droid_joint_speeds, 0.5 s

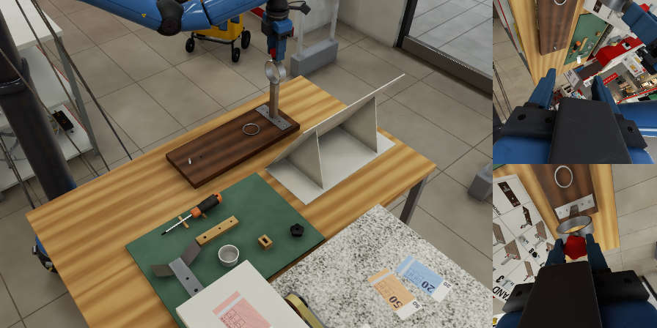R joints 7 50 59 0 -108 164, 690 -289 292, 0 0 -100, -16 99 0, 37. L joints -19 45 61 52 -100 46, 586 -146 340, -26 -73 -63, 35 -68 65, 62. Torso joints 844. Base. Camera 195 -1421 1073, 23 66 -72, 94 -34 -1

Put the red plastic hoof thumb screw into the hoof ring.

[0.00, 0.00, 0.00, 0.00, 0.01, 0.02, 0.49, 0.00, 0.00, -0.01, 0.00, 0.00, 0.00, 0.34, 0.000, 0.000, 0.000, 0.000]
